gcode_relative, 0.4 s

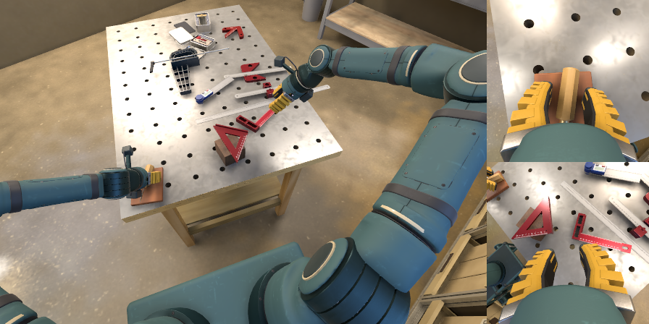R 599 -320 186, 32 47 -82, 82 -57 -1, 36. L 561 147 31, 54 -21 -82, -36 -93 0, 46. Camera 76 -23 731, 52 -18 -84, -33 -94 0

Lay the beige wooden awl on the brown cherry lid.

T1 G91 G1 X0.0 Y0.0 Z0.0 A0.0 B0.0 C0.0 S34.6
T2 G91 G1 X0.0 Y0.0 Z8.0 A0.0 B0.0 C0.0 S44.1
